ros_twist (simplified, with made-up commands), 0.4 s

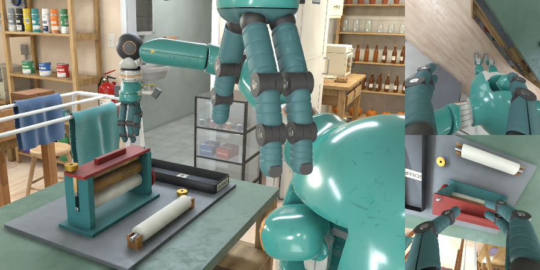R 327 -614 1102, 0 0 -100, 42 91 0, 44, tips 0 -31 146, 12 30 147, -12 30 147. L 316 195 1325, 0 0 -100, 0 -100 0, 126, tips 0 75 145, 12 -74 147, -12 -74 147. Base. Camera 449 521 1416, -26 -93 -27, -96 27 1

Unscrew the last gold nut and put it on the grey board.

right_twist: {linear: {x: 0.236, y: 0.096, z: -0.001}, angular: {x: 0.00, y: 0.02, z: -1.16}}
right_gripper: {position: 0.044}
right_thumb: {thumb_x: 0.000, thumb_y: 0.000, thumb_z: 0.000}
right_index: {index_x: 0.000, index_y: 0.000, index_z: 0.000}
right_middle: {middle_x: 0.000, middle_y: 0.000, middle_z: 0.000}
left_twist: {linear: {x: 0.000, y: 0.000, z: 0.000}, angular: {x: 0.00, y: 0.00, z: 0.00}}
left_gripper: {position: 0.126}
left_thumb: {thumb_x: 0.000, thumb_y: 0.000, thumb_z: 0.000}
left_index: {index_x: 0.000, index_y: 0.000, index_z: 0.000}
left_middle: {middle_x: 0.000, middle_y: 0.000, middle_z: 0.000}
cmd_vel: {linear: {x: 0.000, y: 0.000}, angular: {z: 0.000}}
